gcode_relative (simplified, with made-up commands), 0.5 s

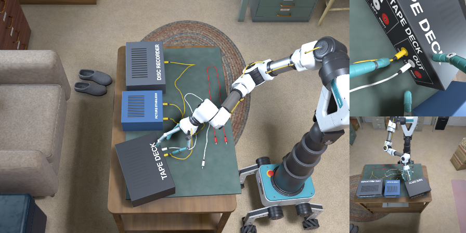R 704 -60 81, 59 14 -80, 59 -75 31, 88, tips 0 -46 199, 52 29 199, -40 23 199. Base. Camera 795 769 1785, -7 -50 -86, -99 10 2

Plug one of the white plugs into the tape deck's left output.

G91 G1 X-1.5 Y-0.6 Z-1.3 A0.0 B0.0 C0.0 S66.1
M100 (thumb) 0.0 8.2 0.1
M100 (index) 4.2 2.0 -0.5
M100 (middle) 5.8 -3.2 0.0
